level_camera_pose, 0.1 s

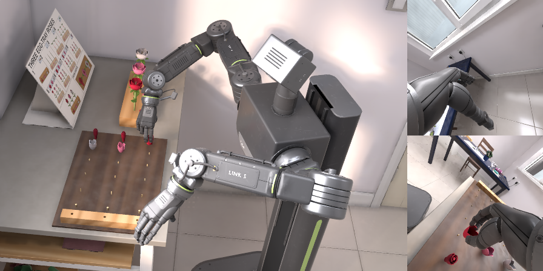R -61 1317 1511, 0 100 0, -14 0 -99, 19, tips 13 23 105, 20 55 105, 6 55 105, -8 34 50, -18 33 45. L -12 1049 878, 0 100 0, 80 0 60, 81, tips 13 10 103, 18 -89 104, 3 -90 105, -11 -90 102, -24 -88 86. Base. Camera 1402, 6 65 76, 100 -10 0
R485829628500600500486500401019t500500500i500500500m500500500r500500500l500500500 L497762469500600500580500560081t500500500i500500500m500500500r500500500l500500500 B500500500

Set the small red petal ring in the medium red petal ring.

R482820634500600500467500406005t501507498i499497499m499496498r500500499
